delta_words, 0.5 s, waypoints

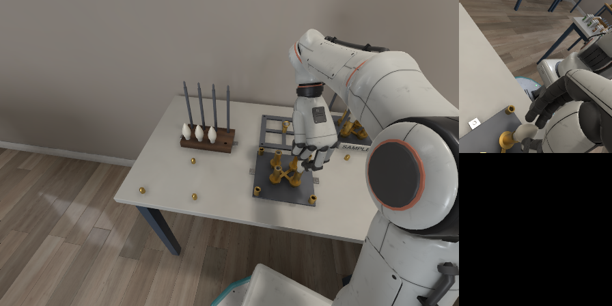R 238 493 411, -3 99 9, 22 10 -97, 26, tips 21 43 176, 34 90 178, 9 90 178, -14 57 85, -31 57 78. Base. Head 27 49. Camera 1487, 0 76 65, 100 0 0

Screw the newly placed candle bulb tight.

R near 1 ccw 64 tipright 1 open 1t500500500i500500500m500500500r500500508l502499507 B500500500
